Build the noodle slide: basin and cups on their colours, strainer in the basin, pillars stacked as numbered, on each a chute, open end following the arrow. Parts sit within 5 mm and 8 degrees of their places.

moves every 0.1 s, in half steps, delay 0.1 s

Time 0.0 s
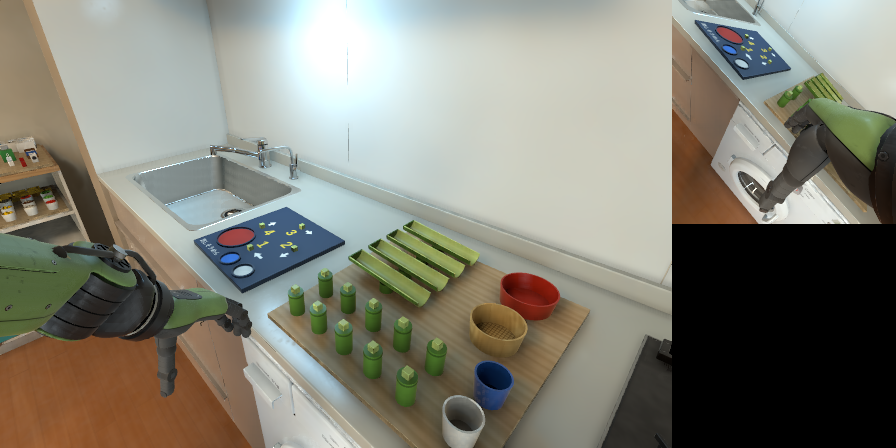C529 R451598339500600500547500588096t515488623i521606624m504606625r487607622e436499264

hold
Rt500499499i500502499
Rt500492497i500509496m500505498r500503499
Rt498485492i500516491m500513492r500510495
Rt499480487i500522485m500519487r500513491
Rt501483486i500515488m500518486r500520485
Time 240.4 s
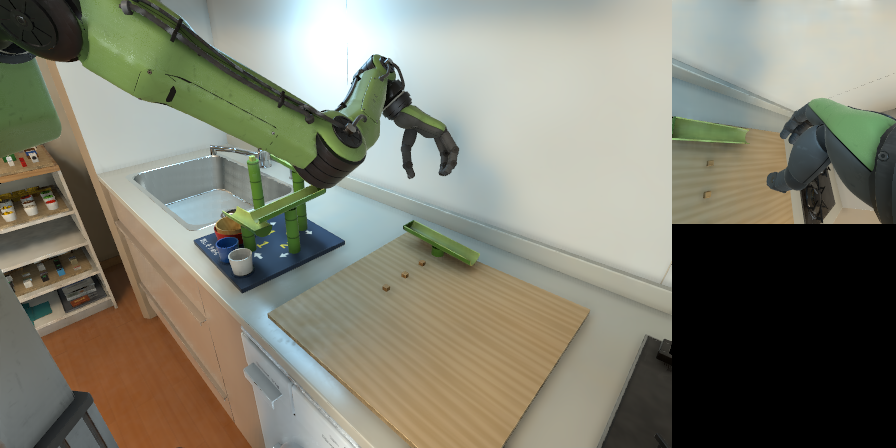C529 R547569434506593463599498511055t515512624i521581625m504582625r488582622e496539380

R500508500e500510500
R500524500e500526500
R500540500e500540500
R500546500e500544500
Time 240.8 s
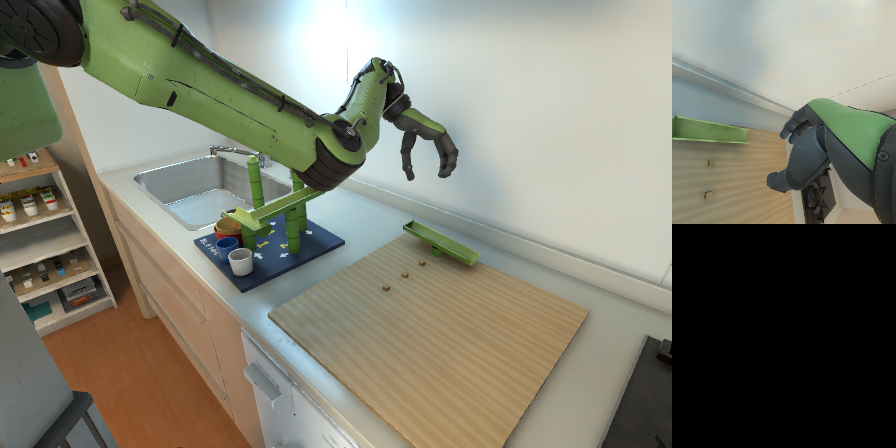C529 R547571434506593463599498511055t515512624i521581625m504582625r488582622e496542380

R500540500e500540500
R499522501e500524500
hold
hold
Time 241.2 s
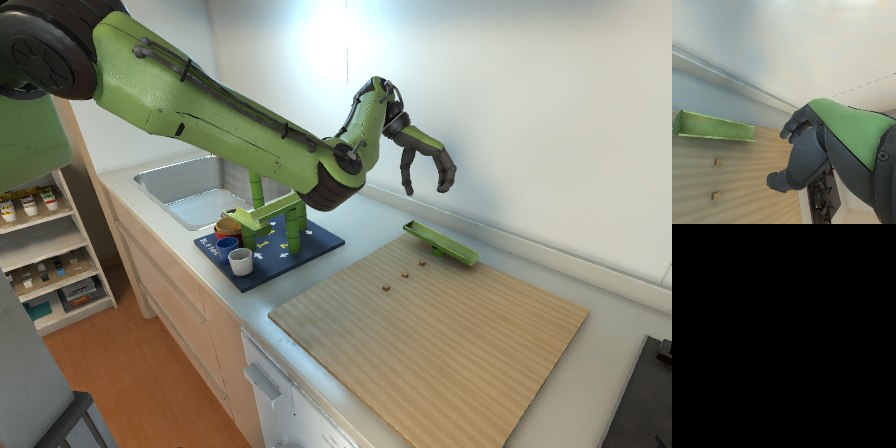C529 R547579434506592462599498511055t515512624i521581625m504582625r488582622e496549381

R499500499
hold
Rt500501500i500499500r500499500
R506512506500492500500t500504500i499498500r500498500
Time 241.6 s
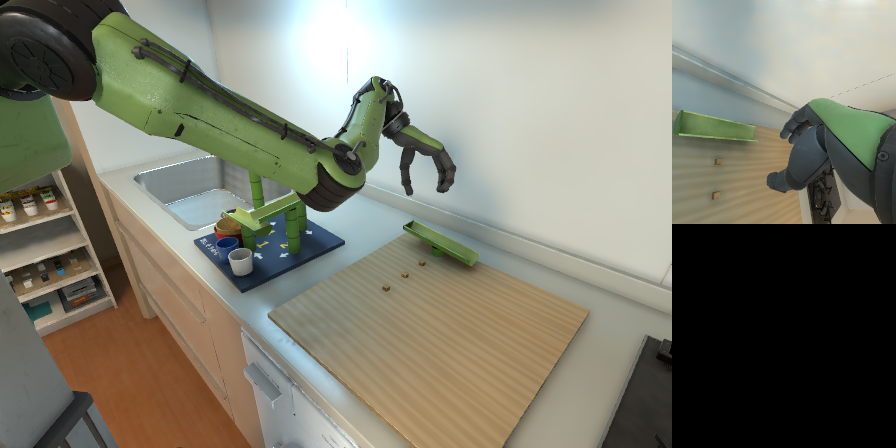C529 R547579434506593462599498511055t515512624i521581625m504582625r488582622e496549380

R516532515497482500500t500512499i499494500m500497500
R526552522497472500500t500504500i500498500m500499500
R530560526497466500500t500511499i500493500m500496500
R530566526499464499500t500495500i500502500m500499500
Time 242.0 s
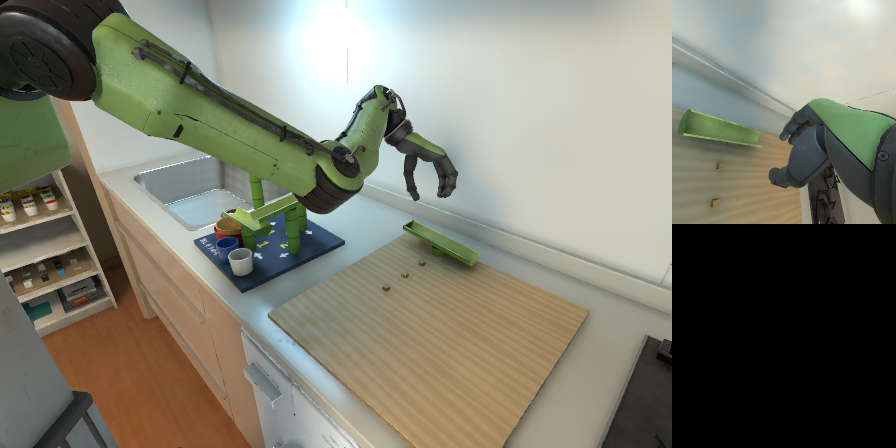C529 R550584437510592462597499522044t515520624i521577625m504580625r488580622e495551380

R527570526499464499500i500502500
R526572525499464499500t500492501
R526572525497462497500
R523570522497464497500
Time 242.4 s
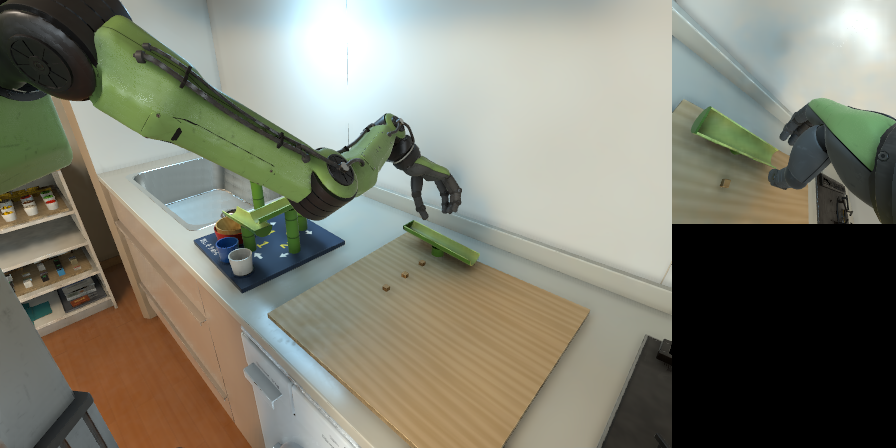C529 R557598442520591464589499546048t515516624i521578625m504579625r488580622e492553381

R522564518497468497500
R514544514500478497500
R506520506
hold
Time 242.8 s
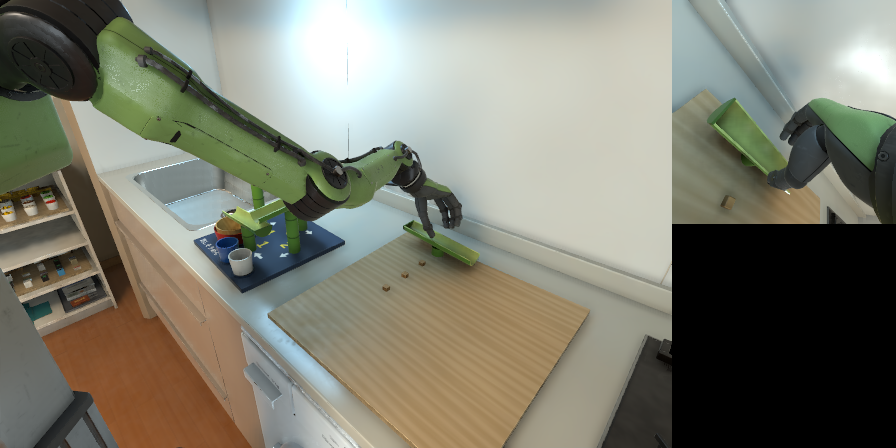C529 R562611445529590467576499564050t515514625i521579625m504579625r488580622e490555384

hold
R500502500500500500500
R499516501499496501500
R496532502499494501500
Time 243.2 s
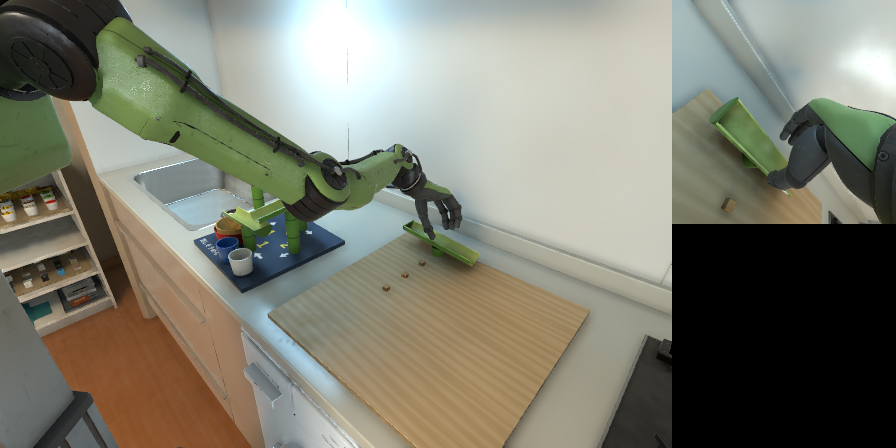C529 R562612446529590468576498565050t515514625i521579625m504579625r488580622e490555384

R496536502500494503500
R499526501
R500512500
R500504500
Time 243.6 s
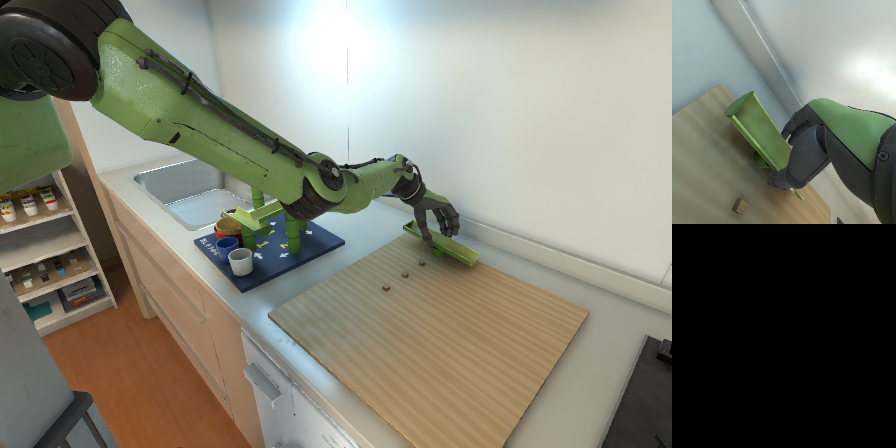C529 R561618446529591469573500568050t515514625i521579625m504579625r488580622e488556385

hold
hold
R500500500t500505500i500496500m500496500r500496500
R500500500501500499500t500506500i500495500r500495500
Rt500506500i500495500m500496500r500495500
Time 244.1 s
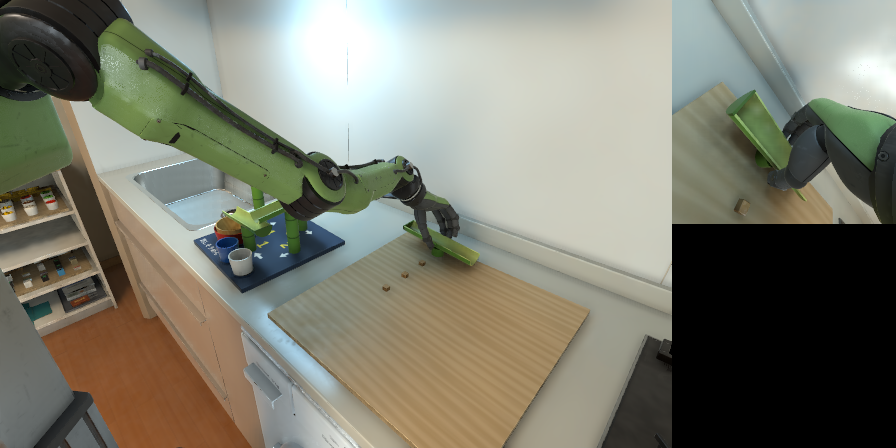C529 R561619446529591469573500568049t515515625i521578625m504578625r488579622e488556386

Rt500505500i500495500m500496500r500494500
Rt500500499i500495500m500501500r500494500
Rt500504499i500498500m500499500
Rt501515497i500494499m500497499
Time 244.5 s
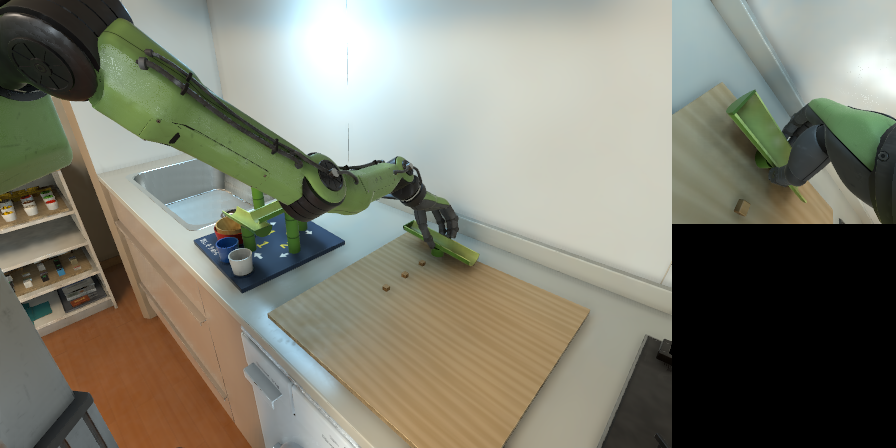C529 R561619446529591470573499568041t515518625i521573626m504576625r488572622e488556385

Rt502525494i500489497m500493498
Rt502526493i499486496m500492498
Ri499484496m500491498r500499500
R500498500
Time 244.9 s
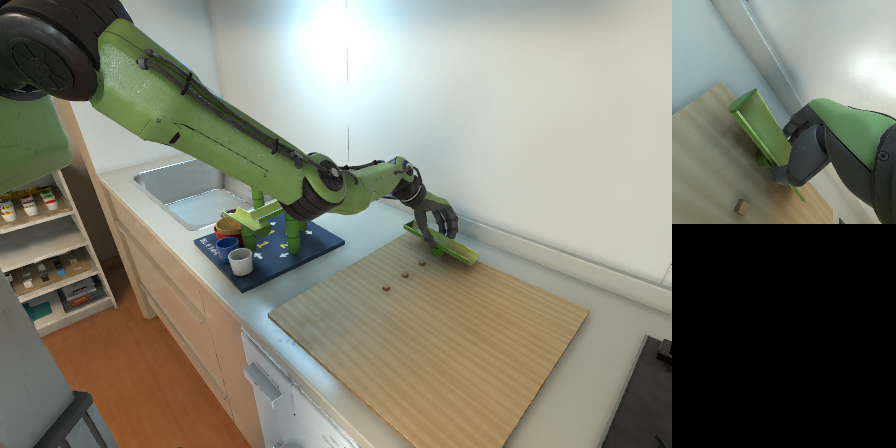C529 R561619446529591470573499568038t516522624i521573625m504576625r488570622e488556385

R500496500
R500492500
R499476501499502499500
R496458502498502496500
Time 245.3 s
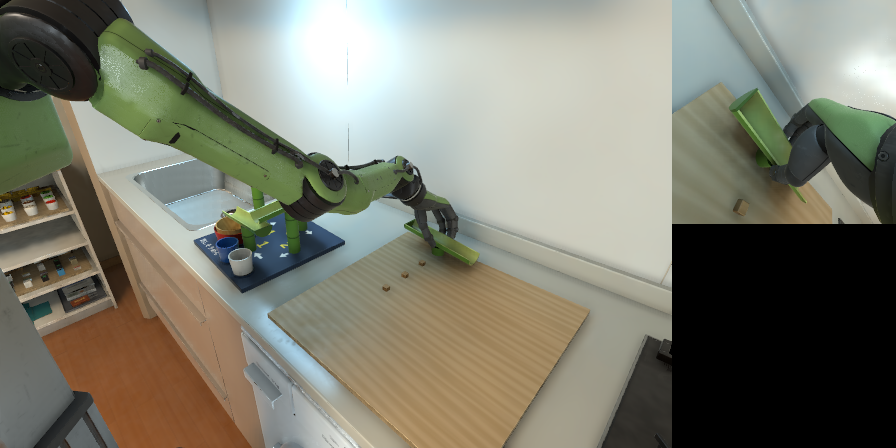C529 R561618446529591470573499568038t516522624i521573625m504576625r488569622e488556385

R490438504498496490500
R482424510500488486500
R468412519501478482500
R457410525505472480500
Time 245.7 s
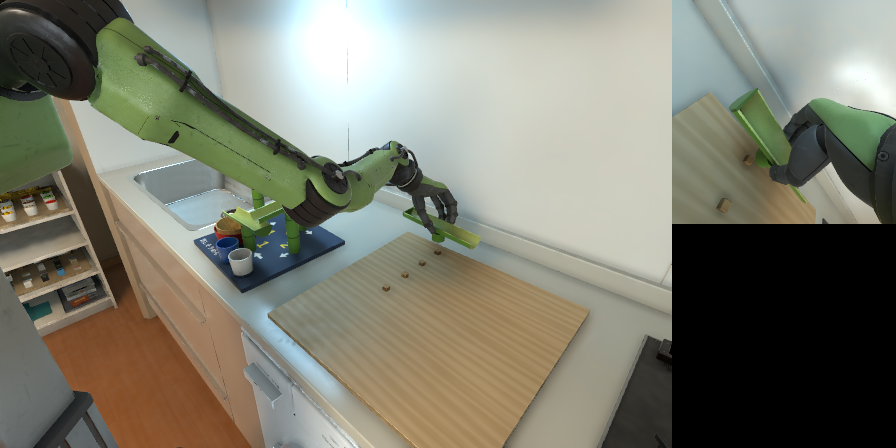C529 R560606447536588470571495570038t516522624i521573625m504576625r488569622e491556379

R454420525509470479500
R458432521512470481500
R462444516514470483500
R468450513514468483500
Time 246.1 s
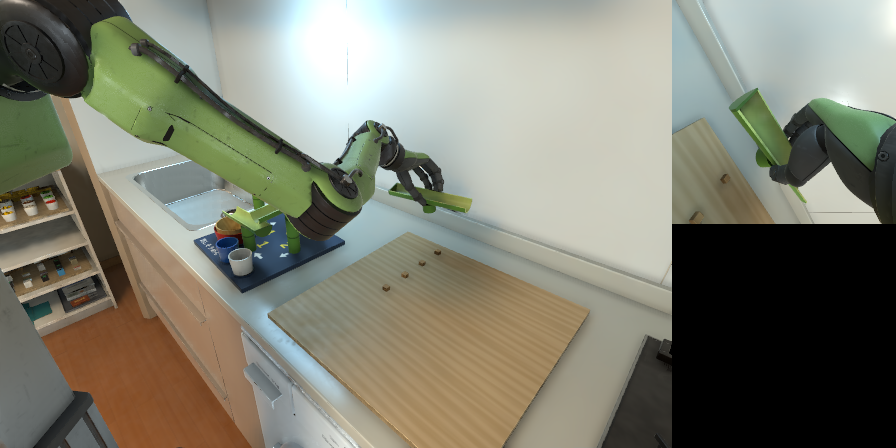C529 R552589452553583484554481582038t516522624i521573625m504576625r488569622e494555368

R472456509515468484500t500524494m501491498
R476458505515466487500
R477460503515466490500
R480460503513464493500
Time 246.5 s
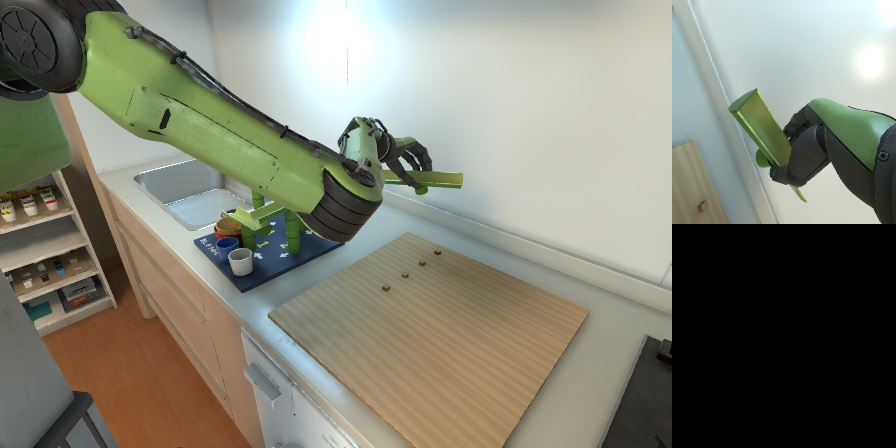C529 R547579455564577506531467589038t515522624i521573625m504576625r488569622e501547356

R482456505508462497500
R482452507503462500500
R479442513496466504500
R478440523490472504500
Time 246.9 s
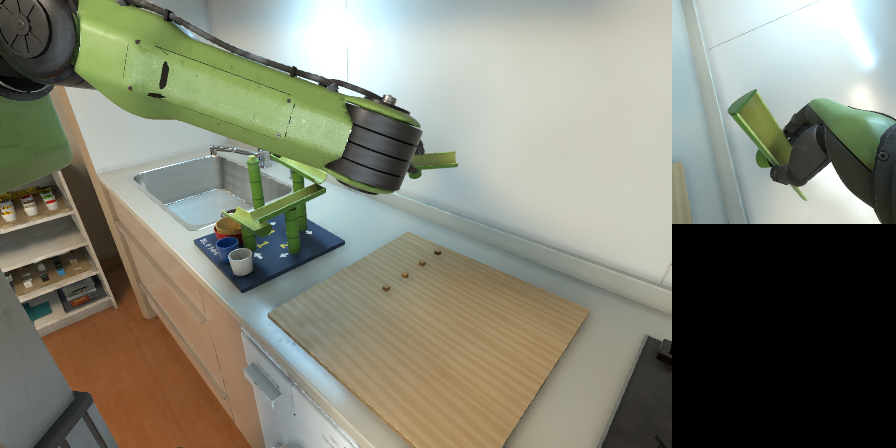C529 R543570457562574528505461592038t514522624i521573625m504576625r488569622e510525349

R475440535486482503500
R477446542486492500500t503524494
R482464533
R492484517
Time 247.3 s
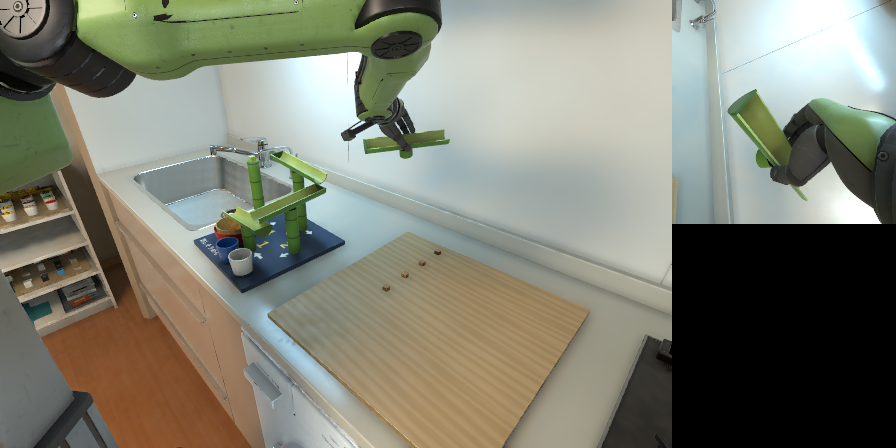C529 R538559463556577530492469595038t514522624i521573625m504576625r488569622e514491362

hold
hold
hold
B496500506
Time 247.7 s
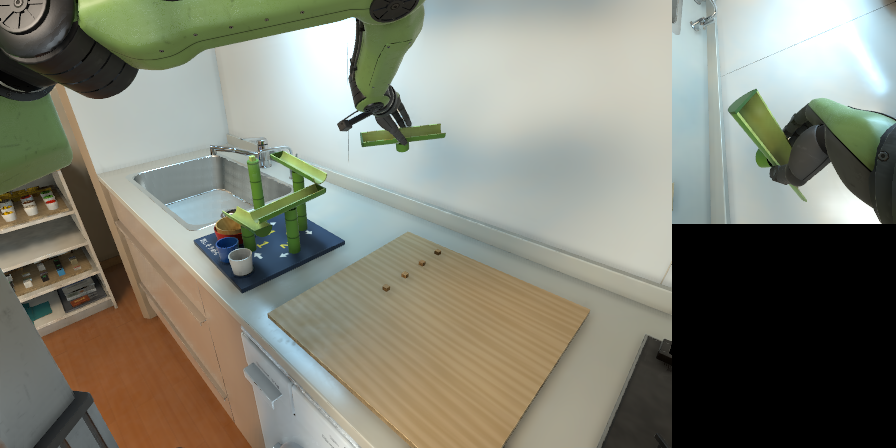C529 R537557465556578529493470595038t515522624i521573625m504575625r488569622e513486366

B488500518
B478499535
R496496496 B469499550
B462498561
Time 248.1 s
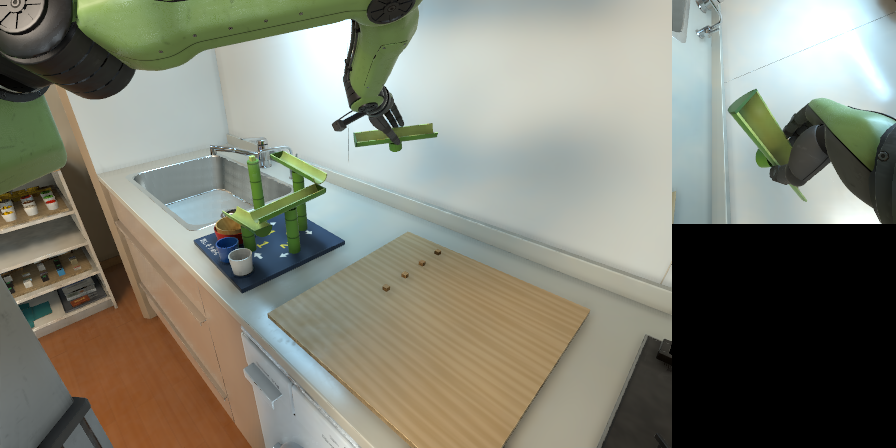C529 R531557469555578531488470595038t515522624i521573625m504575625r488569622e512486368

R496496498 B457497569
B454497575
R498500501499500498500 B453497574
R500500500 B454497572
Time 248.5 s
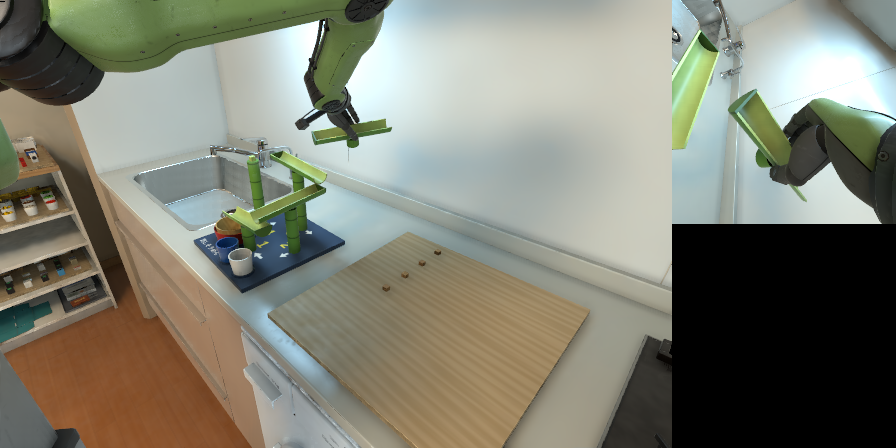C529 R504556477548578542470470591038t515522624i521573625m504575625r488569622e504485375

B458497567
B464498557
B473499543
R503502503 B482499528
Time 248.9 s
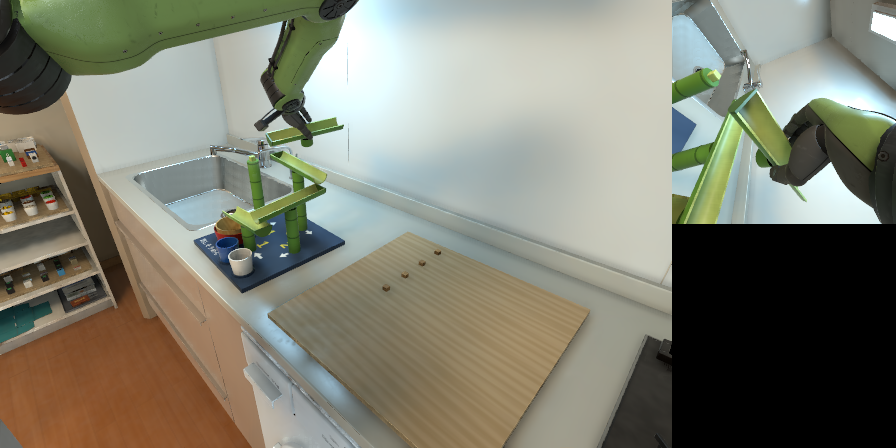C529 R476556479539577550453470583038t515522624i521573625m504575625r488569622e496484381

B492499514
R503502503501500502500
R501502502
R500502500500500500500
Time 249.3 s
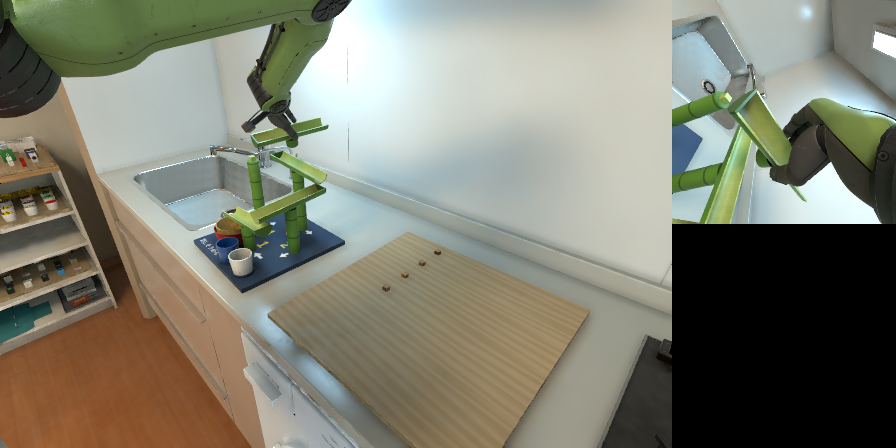C529 R469556479536577552449470581038t515522624i521573625m504575625r488569622e494485381

hold
hold
R475496502494492500500 B500500500
R448496509488484502500
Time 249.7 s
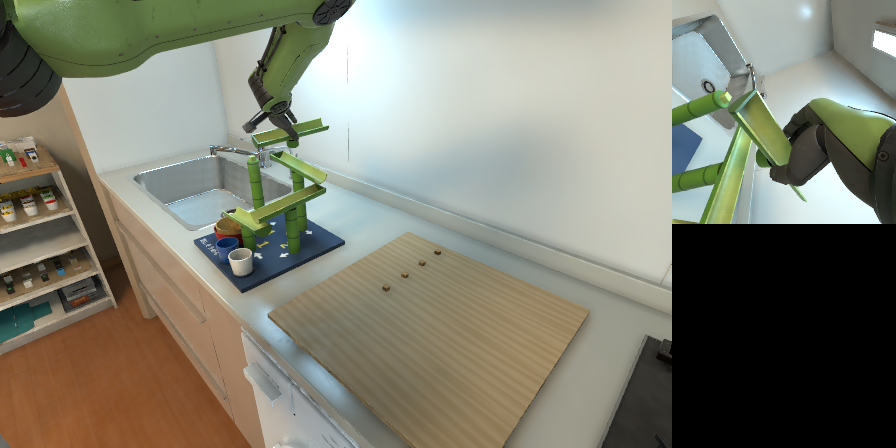C529 R469557479536577552449470581038t515522624i521573625m504575625r488569622e494486381

R425494514480480503500
R413494516475478500500
R406496516472478499500
R410500515472482499500
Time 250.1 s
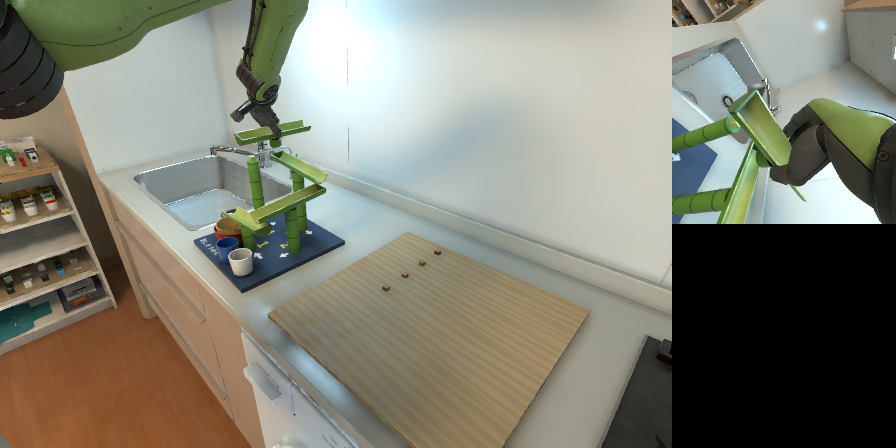C529 R456556482529584546439479576038t515522624i521573625m504575625r488569622e482473391

R435518513473488496500
R461534511479496494500
R485530505488500496500t503524493
hold
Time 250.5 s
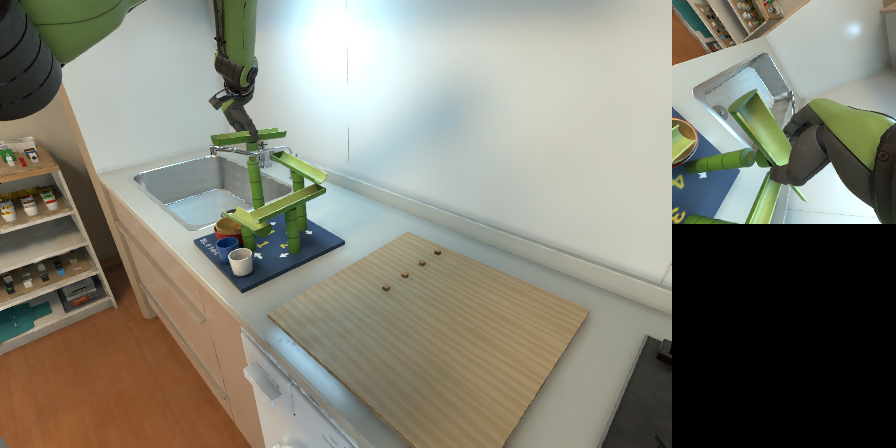C529 R441560484528590532432495573038t515522624i521573625m504575625r488569622e463465403

hold
R501496497
Rt502528491i500482495m500490497
Rt503532489i500480494m500488496
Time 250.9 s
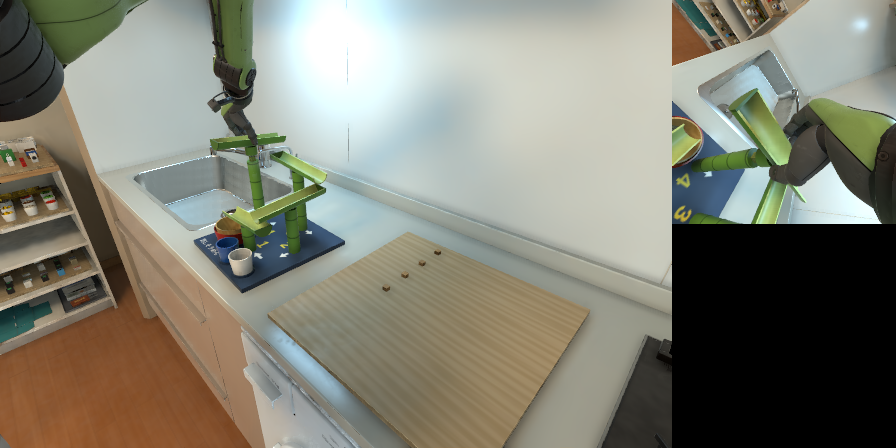C529 R441561484529591531432497573037t516522624i521573625m504575625r488569622e461466404

R501502502t503533489
R502504499500502500500
R502506499
R500508500499502498500
